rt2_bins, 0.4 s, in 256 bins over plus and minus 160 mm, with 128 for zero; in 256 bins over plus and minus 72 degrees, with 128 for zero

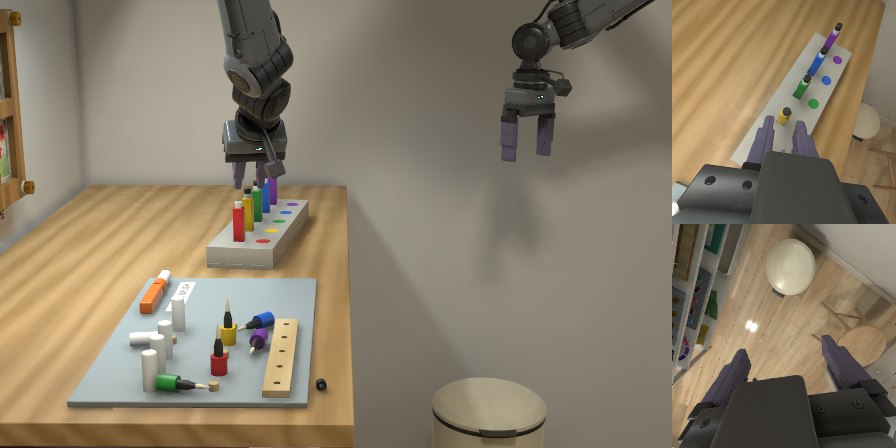R 80 -250 139, 0 0 -100, -17 -99 0, 94. L 316 262 134, 54 -38 -75, -58 -82 0, 27. Base. Camera -761 1309 437, 63 -74 -25, -76 -65 0

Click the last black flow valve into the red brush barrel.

0 128 128 128 128 128 128 0 71 171 127 135 138 153 183 128 128 128
